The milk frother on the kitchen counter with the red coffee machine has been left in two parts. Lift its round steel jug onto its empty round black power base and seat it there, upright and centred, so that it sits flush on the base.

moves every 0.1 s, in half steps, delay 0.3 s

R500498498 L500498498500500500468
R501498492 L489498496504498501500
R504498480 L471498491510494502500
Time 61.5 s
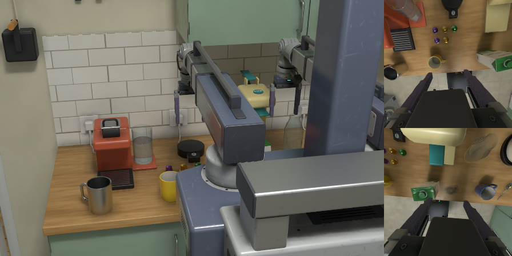C525 R582668642500600500599500517080e586605617 L498668627500600500599500517080e502605603

R507498461 L444496482520490504500
R510498445 L422492473527486507500
R512498435 L404488468531484510500
R513498431 L398484467533482510500
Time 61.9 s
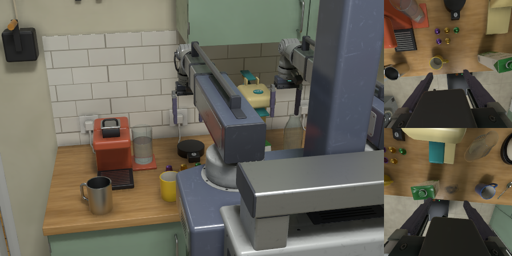C525 R582668639500600500599500517080e587605614 L493668626499600506598500520069e499605598

R514498433 L398480469532482512500
R514498433 L398476469532482512500
R514498435 L400472469530482514500
R514498433 L398468469530482514500
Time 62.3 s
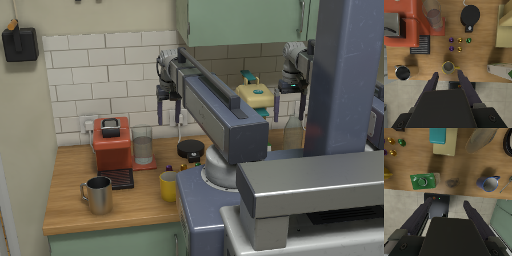C525 R584668628500600500599500517080e588605605 L477666622493597524595499530048e490605585

R514498433 L398464469530482516500
R514500433 L398462467529482518500
R512500433 L398458467529482518500
R512500433 L396454467529482518500
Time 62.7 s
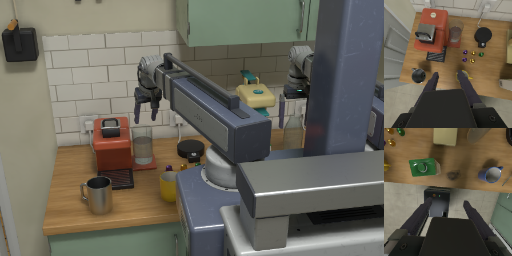C525 R587668615500600500599500517080e591605592 L457661616482589541591499541048e480605570

R513498439 L406454469527484517500
R511498449 L420458473521486516500
R509498461 L438466481516490513500
R507498473 L456474486512492510500
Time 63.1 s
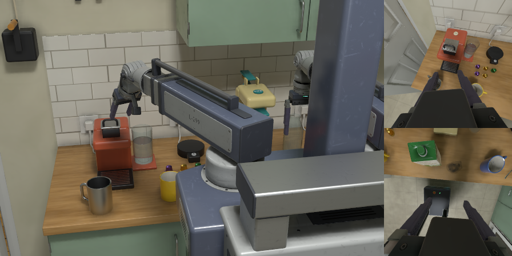C525 R589668601500600500599500517080e593605576 L435653610466575556585500552048e470605554

R505498483 L473482491507494505500
hold
R500498498
L502498500500500500500
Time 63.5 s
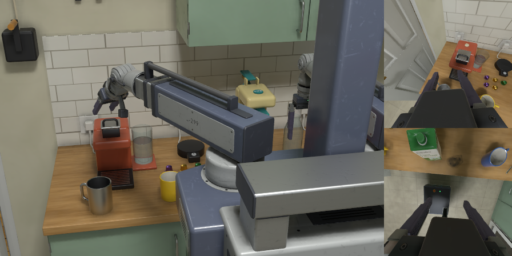C525 R590668595500600500599500517080e594605571 L426648607459568561583500556048e467605550

hold
hold
L500498500
hold
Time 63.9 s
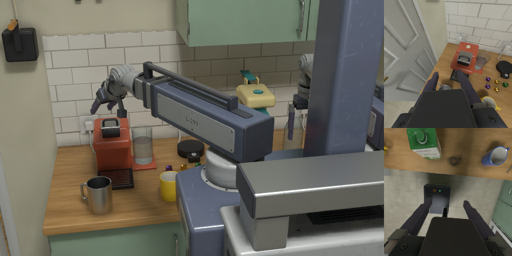C525 R590668595500600500599500517080e594605570 L425647607458567561582500557048e467605549

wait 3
R502504500 L502504500
R502514500e500514500 L502512500e500514500
R500526500e500526500 L502524500e500526500
R500536500e500538500 L500536500e500538500
R500546500e500544500 L500546500e498544502
R500556500e500550500 L500556500e497550504
